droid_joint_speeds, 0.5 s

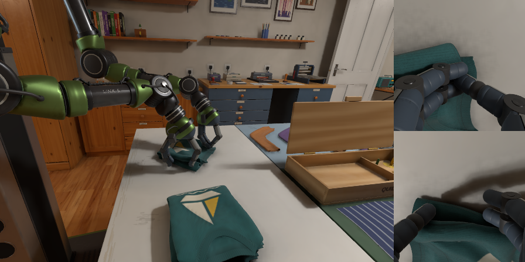R joints -28 -13 101 -35 -66 -118, 407 -115 32, 0 0 -100, -90 43 0, 52, tips 0 -35 145, 12 34 147, -12 34 147. L joints -21 9 74 29 -42 140, 551 -11 25, 10 -10 -99, 67 -73 14, 0, tips 0 3 140, 12 0 144, -12 0 143. Torso joints 738. Base. Camera 283 -655 362, 29 88 -37, 95 -30 3

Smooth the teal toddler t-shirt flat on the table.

[-0.01, 0.07, -0.10, 0.05, 0.10, -0.13, 0.58, 0.000, 0.000, 0.000, 0.000, 0.000, 0.000, 0.000, 0.000, 0.000, 0.00, 0.00, 0.00, 0.00, 0.00, 0.00, 1.00, 0.000, 0.000, 0.000, 0.000, 0.000, 0.000, 0.000, 0.002, 0.000, 0.000, 0.000, 0.000, 0.000]
